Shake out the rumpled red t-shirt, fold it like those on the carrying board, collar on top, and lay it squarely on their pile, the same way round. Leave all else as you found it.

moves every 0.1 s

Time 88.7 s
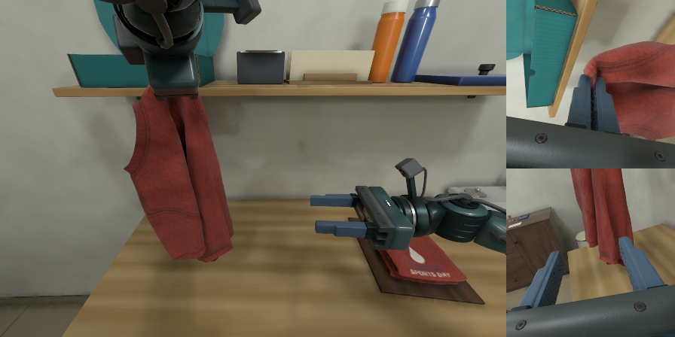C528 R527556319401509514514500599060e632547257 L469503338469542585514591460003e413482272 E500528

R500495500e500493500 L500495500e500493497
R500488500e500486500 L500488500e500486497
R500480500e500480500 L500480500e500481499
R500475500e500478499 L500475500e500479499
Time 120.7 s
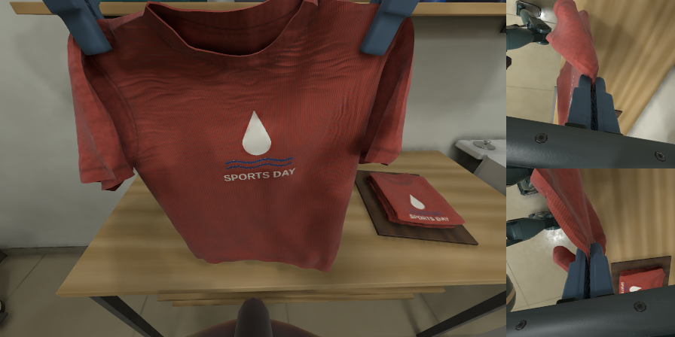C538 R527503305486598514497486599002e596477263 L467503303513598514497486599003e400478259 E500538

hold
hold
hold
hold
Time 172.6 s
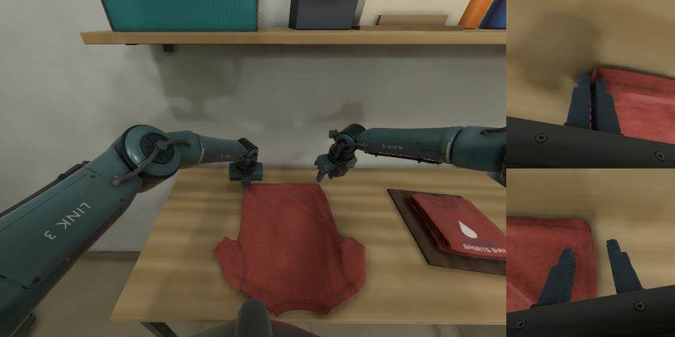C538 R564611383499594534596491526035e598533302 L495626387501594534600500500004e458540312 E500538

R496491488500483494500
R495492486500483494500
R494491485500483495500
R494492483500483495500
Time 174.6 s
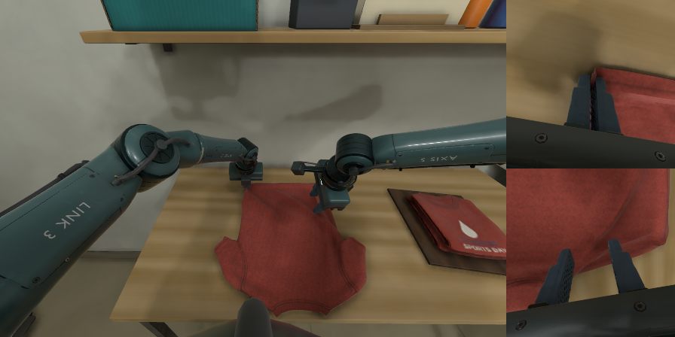C538 R543599342494595531495469595038e606518293 L495625387501594534600500500004e458540312 E500538

R485500485501483494500
R483502485501483495500
R481502485501483495500
R480503484502483495500
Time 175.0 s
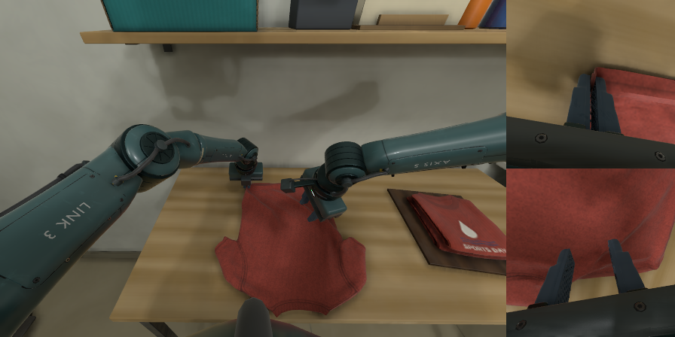C538 R537600337494595531472469591038e602516295 L495625387501594534600500500004e458540312 E500538

R478503484502483495500
R477504484501483495500
R476504484501483495500
R475504484502483495500e475495512
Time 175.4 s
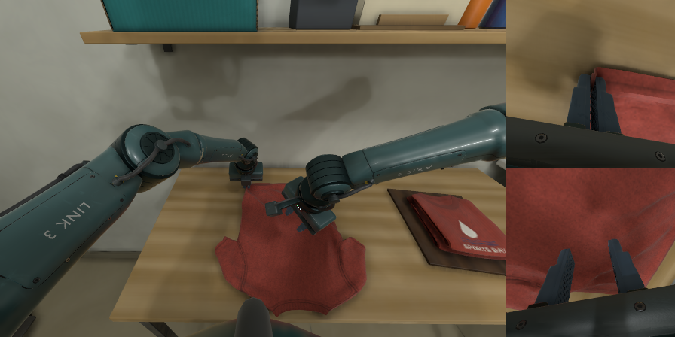C538 R526601329494595532445470578038e595515300 L495625387501594534600500500004e458540312 E500538

R475505485502483494500
R475506485501483494500
R474506485501483495500
R474506486502483495500
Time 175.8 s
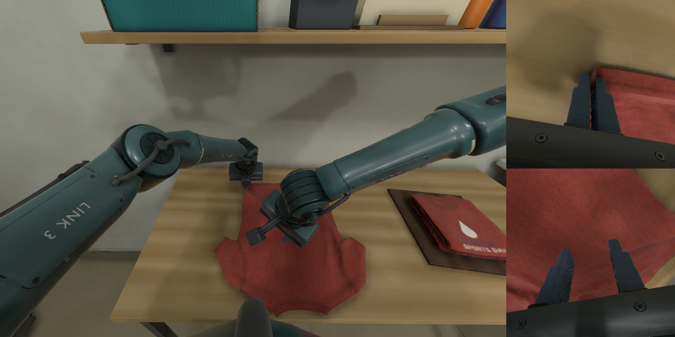C538 R515604323493594532425474560038e583514305 L495625387501594534600500500004e458540312 E500538

R474507487502483495500
R474507488501483495500
R475507489501483495500
R476507490502483495500e470500505
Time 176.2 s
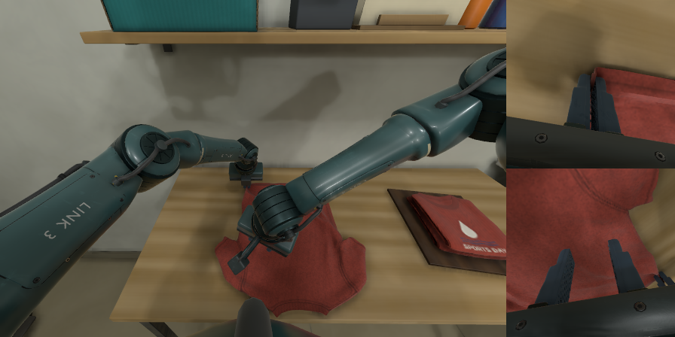C538 R504607317493594533410480539038e571515309 L495625387501594534600500500004e458540312 E500538

R477508491502483495500e471501504
R478508492501483495500e473502503
R479509494501483495500
R481509495502483495500
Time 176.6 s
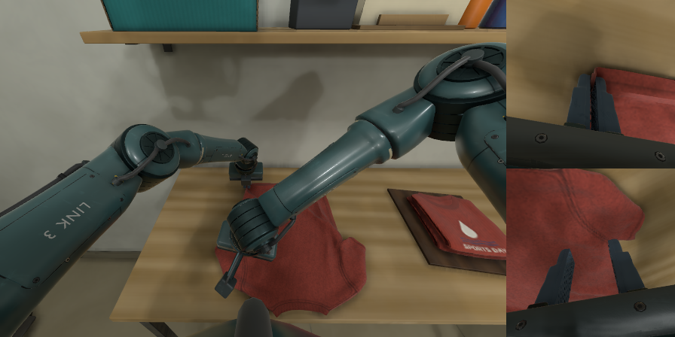C538 R494610314492594533402486514038e559515310 L495625387501594534600500500004e458540312 E500538

R482509496502484495500
R483510498502486495500
R484512499502488496500
R485515499502489497500
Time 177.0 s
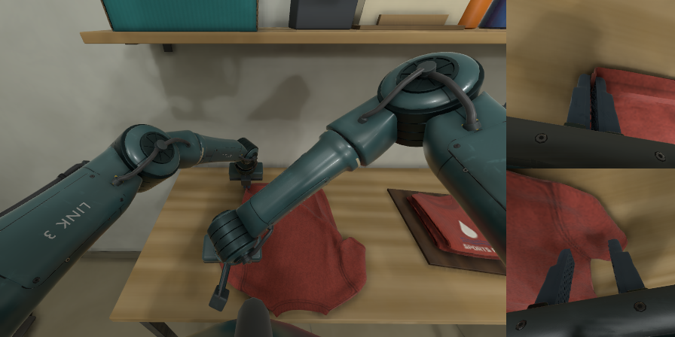C538 R487615313491594534401493492038e550518311 L495625387501594534600500500004e458540312 E500538

R486516500503489497500
R489516500503489496500
R492516500502490497500
R496515500501494498500
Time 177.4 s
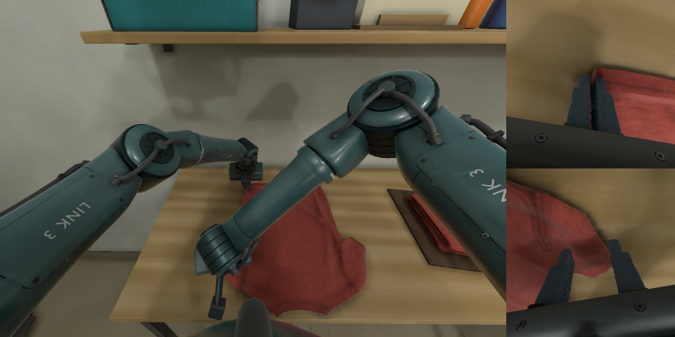C538 R482622313490593536403499477038e542522311 L495625387501594534600500500004e458540312 E500538

R499514499e497515502
R500511500e502516503
R500508500e504515503
R500504501e504508502
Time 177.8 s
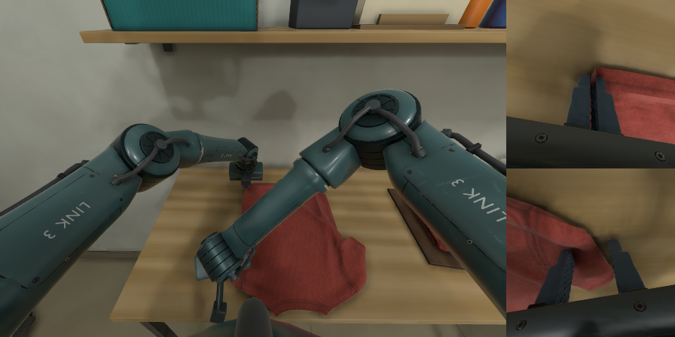C538 R482626313491593536403500475038e542528312 L495625387501594534600500500004e458540312 E500538

hold
hold
R501503500500500500496
R503503501500500500491
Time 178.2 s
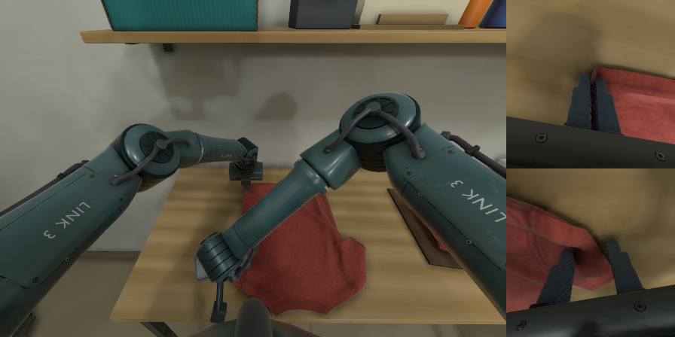C538 R482626313491593537403501475031e543528312 L495625387501594534600500500004e458540312 E500538

R503503501
R502503501500500501493
R503504501
R503504500499500501495
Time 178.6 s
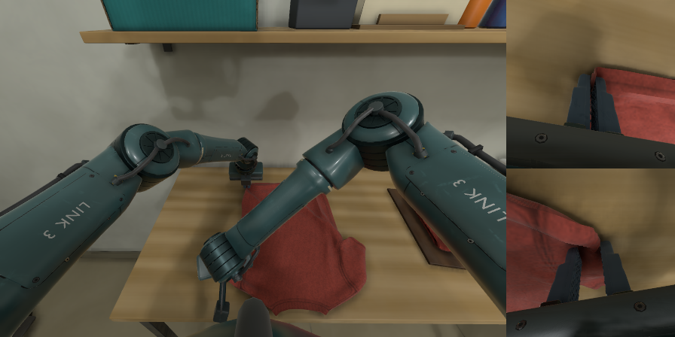C538 R483626314491592537403500475019e544528312 L495625387501594534600500500004e458540312 E500538

R504504501499500500500
R503504501499500500494
R504504501
R503504500500500500494
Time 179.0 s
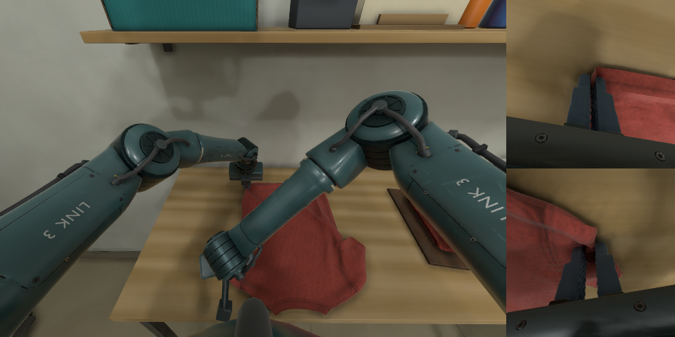C538 R484626314491593537403500475008e545528312 L495625387501594534600500500004e458540312 E500538

R503504500500500500494
hold
hold
hold
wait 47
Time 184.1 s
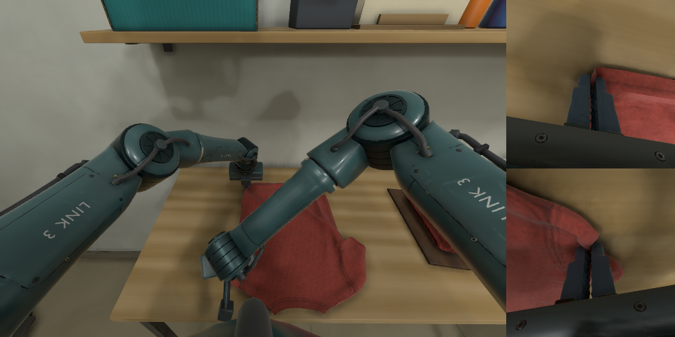C538 R485626314490592537403500475004e545528312 L495625387501594534600500500004e458540312 E500538

R502498500499502502500 L500498501501500500500
R504491499499504503500 L501494501502500500500
R506483499499504504500 L502491500503500500500
R508478499499504505500 L503489500e496491500
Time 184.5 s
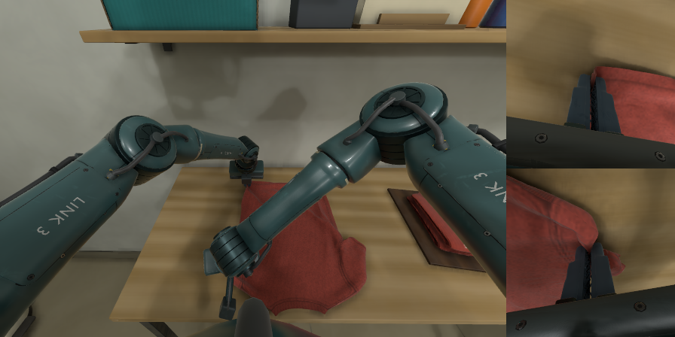C538 R487621313488592536402495479004e549526312 L496622387501593536600500499004e458536312 E500538

R509479499499505505500 L504490500502500501500e496495500
R510482500500504504500 L505491501
R512484500500504503500 L506492500502500500500
R513485500499504503500 L508492500
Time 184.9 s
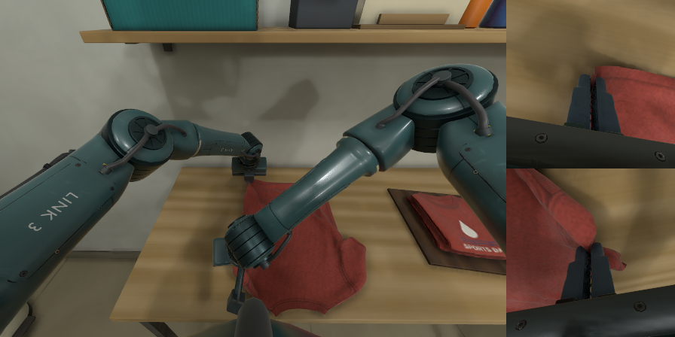C538 R491613313485592537402489486004e558520312 L498618387500592539600500499004e457534312 E500538

R514487500499504504500 L509494500502500500500e502500500
R515490499500504504500 L509495501e501502499
R517492499500504504500 L509496500501500500500e502502499
R518494500499504504500 L510496500502500500500e502502499
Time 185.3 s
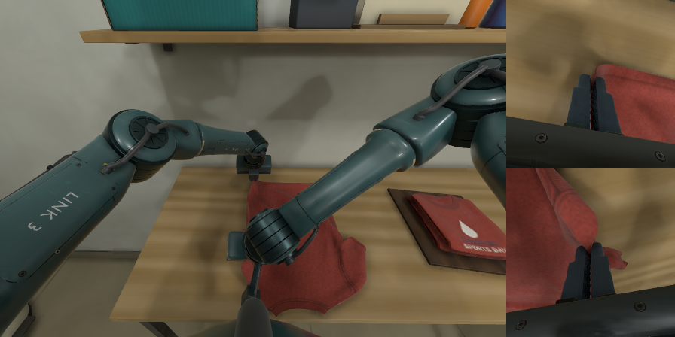C538 R498609313481591537402483491004e567518310 L502616388500591541600500500004e458534312 E500538

R520496500499504504500 L511497499
R521497500499504503500 L512498499501500500500
R521498500499504503500 L511498500502500500500
R520499500499504504500 L510498500e504506500
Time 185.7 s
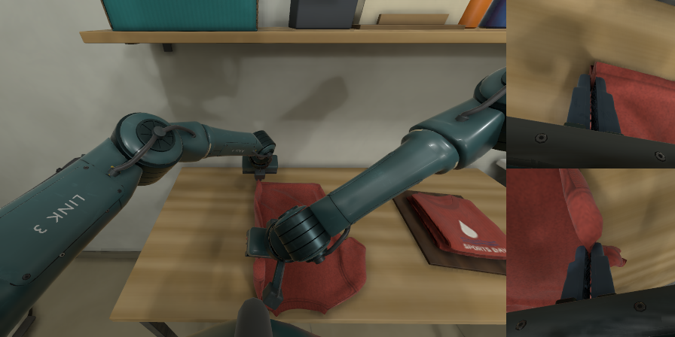C538 R507608313478590537403478497004e579518308 L507615387500590543600500500004e461535311 E500538

R519501499499504504500 L510500500502500500500
R518504499499504504500 L509502501502500500500
R517507500499505505500 L509503501502500500500
R517509500499505505500 L509504501502500500500e505508499
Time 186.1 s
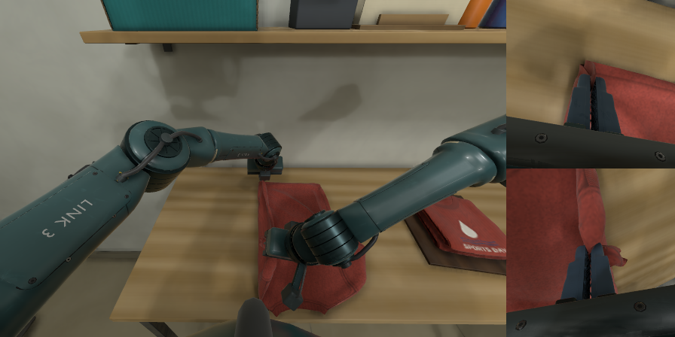C538 R513609313475589537404472503004e590521304 L510616388500589545600500500004e463538311 E500538

R515511499498505505500e514508493 L509505500502500500500e504510499
R513512500498504505500e526524489 L507505500502500500500e504509498
R513514500499504505500e532537486 L506508500502500500500e504509498
R513517500499505504500e528536485 L506511500502500500500e504512498
